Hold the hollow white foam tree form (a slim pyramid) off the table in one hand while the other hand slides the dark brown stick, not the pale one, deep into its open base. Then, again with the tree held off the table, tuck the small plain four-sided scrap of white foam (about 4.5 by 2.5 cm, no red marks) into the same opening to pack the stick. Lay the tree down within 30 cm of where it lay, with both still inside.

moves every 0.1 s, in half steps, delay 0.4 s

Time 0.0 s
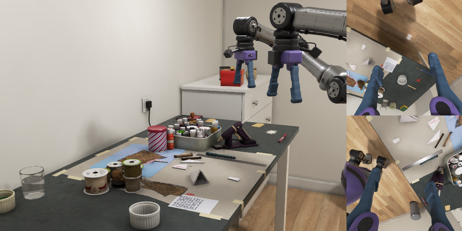C512 R570550606500600500470500595100e630518654 L578545504500600500531500405100e630504445

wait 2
R499502496496502501500
R500506490492506500500
R501508484487512498500e505504503
R502510477481516498500e509504504
R502512469475520497500e510510508
R502512461470526494500e508514509
R501510455466530493500e508518511
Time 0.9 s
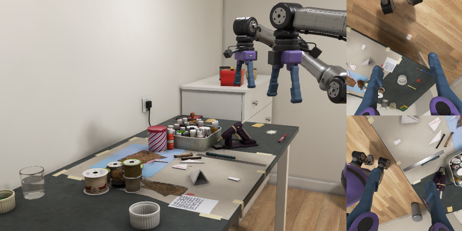C512 R570551605499600497472503596100e630519655 L578545504500600500531500405100e630504445

R499508447461534490500e509522513
R500502441456540482500e509524513
R499494437451546477500e509530513
R495486434445548472500e509532513
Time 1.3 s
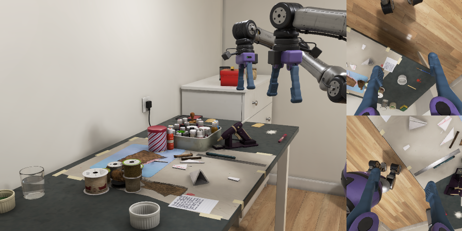C512 R570554597501597476490524597100e632522657 L578545504500600500531500405100e630504445

R490476431441550463500e504532511
R486466433439554453500e504534511
R481458437436554444500e504538511
R472450444432554436500e500540508
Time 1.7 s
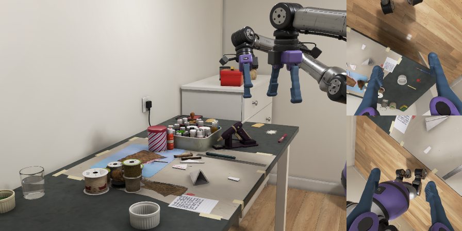C512 R570554586501586448520551584100e634526659 L578545504500600500531500405100e630504445

R462448453432552424500e498542509
R452448463430550414500e493540506
R442454475428546406500e490534502
R434464485426542399500e486536501
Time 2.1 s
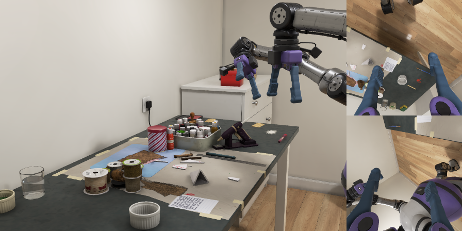C512 R567547571496553415567564537100e635533661 L578545504500600500531500405100e630504445

R427482492427538390500e484534499
R424504497428534386500e479528496
R422530499431530381500e474526495
R426554497432528377500e472526491
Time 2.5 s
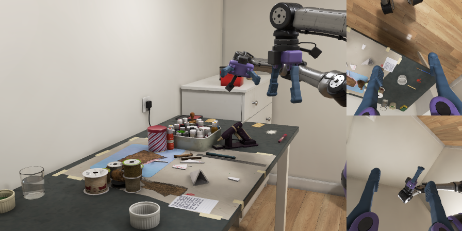C512 R557536563480509402598511481100e633542662 L578545504500600500531500405100e630504445

R437580492434528375500e469524490
R451602488440530375500e469518488 Le500498502
R461608488450532384500e462514485
R462602491457540386500e457506480 Le502500500
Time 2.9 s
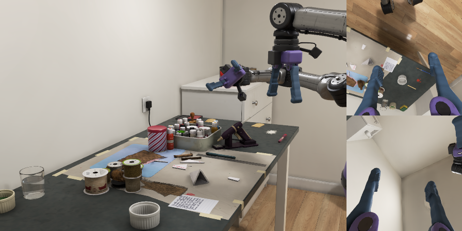C512 R540537562451488414559422478100e628549661 L578545504500600500531500405100e630504445

R474586493475538407500e455500479
R489572498486536421500e459492478 Le500500500
R501570506491536426500e463488479
R505566525491544426500e470482482 Le500498500
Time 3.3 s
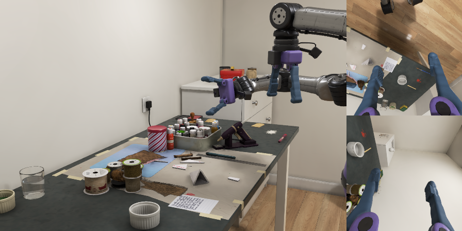C512 R529556560429508430473405517100e621553658 L579545504500600500531500405100e630504445

R509562545489554427500e476478484 Le500500502
R515552556490560431500e483480487
R524544560493562434500e488478490
R534534558496562442500e487476488
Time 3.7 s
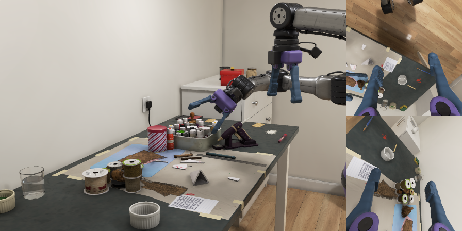C512 R526575560430550450429448547100e611551653 L578545504500600500531500405100e630503445

R540522555501560447500e487474488
R543514552505556452500e490474490
R545506550506552458500e494476493
R544500546507548464500e494476491
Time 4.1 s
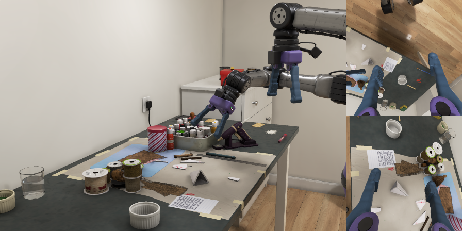C512 R530586571444577471439484577100e609548651 L578545504500600500531500405100e630503445

R543494540510544467500e494480493
R540490537511540471500e494482493
R535488532509534476500e497484495
R530488527509528482500e499486496
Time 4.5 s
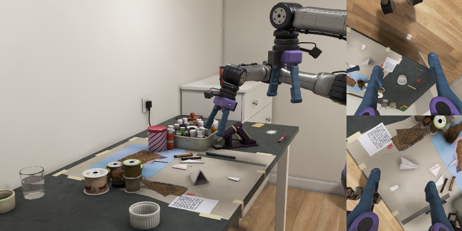C512 R539589583467594492475499597100e607542649 L578545504500600500531500405100e630504445

R527488521509524484500e499486496
R522488516508518488500e499488496
R515492513506514491500
R510496508
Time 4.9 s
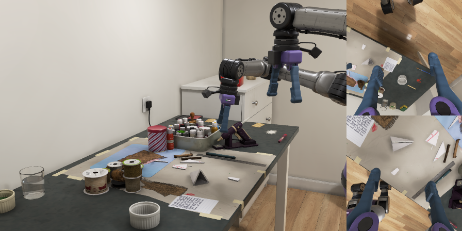C512 R548587591488599506505495600100e607538648 L578545504500600500531500405100e630504445

R505498503502504498500
hold
hold
R498502498 L498502500
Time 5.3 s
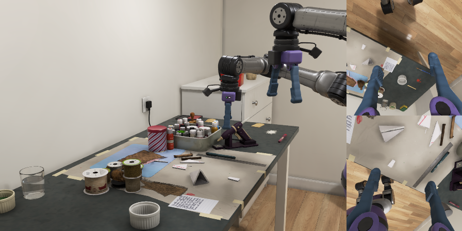C512 R553584595499599512519488597100e607536648 L578545504500600500531500405100e630504445

R491508494502506500500 L494512501507494496500
R481516488504516501496 L486528501515486493492
R464534473509534502500 L471554500530472486500
R447552462511550502492 L460576502543460479487
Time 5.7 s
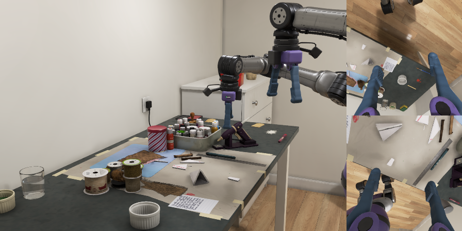C512 R554584595500599513521487597100e607536648 L578545504500600500531500405100e630504445

R438562453513560503500e429488421 L453586501546456476500
R435564450515564503496e428492408 L452586504549454478493
R432564448515566505500e428506396 L452586506551452477500
R432568448515564505497e435522393 L450588504550452476493
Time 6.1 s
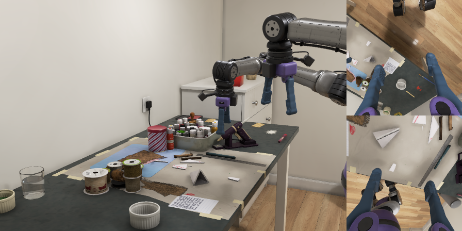C512 R546591590503598518544482588092e598534639 L573556505508597522550515415085e626514438

R442570457513556503500e448534402 L447588503550452476500
R457568468509542504500e462538422 L447586503551452477494
R476552482505524503500 L449584502549452478500
R490534492500510502500 L451584502547454478495
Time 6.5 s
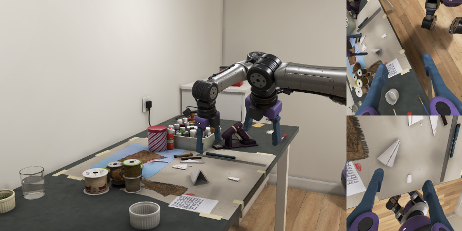C512 R533604580511596526577475559085e586533623 L563573506511583555577529443074e622529429

R496516499 L453584501543460481500
L461582500538466484500
L476566501522478489500
L490542502509490496500
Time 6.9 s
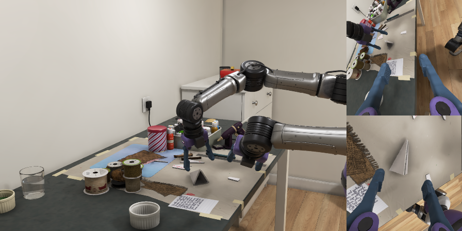C512 R525617574517594529590473534085e577541605 L552593506498555583596526486062e622553422

L498518502
R500500500 L500506500
hold
hold
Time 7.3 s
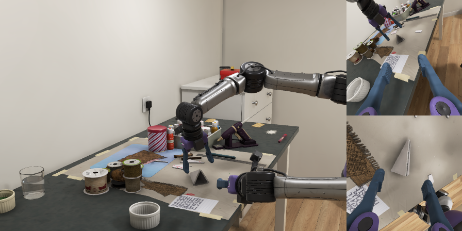C512 R525618574516595528590474534085e577542605 L545609506484536592598515511060e625574423

R499510506502500500493
R498524513502500500476
R496538519500502500500
R495546524
R496542519
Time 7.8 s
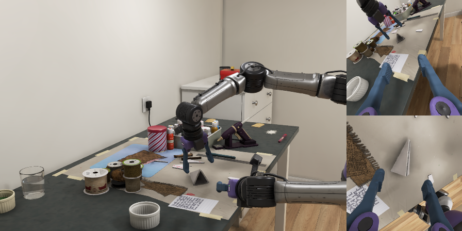C512 R525618574516595528590474534085e577542605 L545610506483536592598516512060e626576423

R498536509
R500524502
R500514500
R500506500
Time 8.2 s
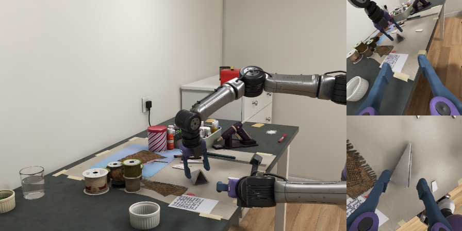C512 R524628579517594528591474533061e576547606 L545610506483536592598516512060e626576423

hold
hold
hold
R500502500
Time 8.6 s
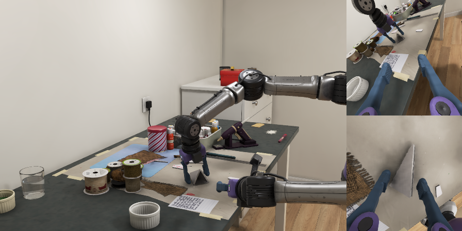C512 R524631579517594528591474533061e576549605 L545610506483536592598516512060e626576423

R500508500
R500512500
R500512500
R500500500
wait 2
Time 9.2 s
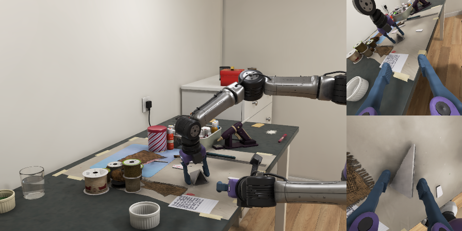C512 R524632579517594528591474533061e576550605 L545610506483536592598516512060e626576423

hold
hold
hold
R502502500
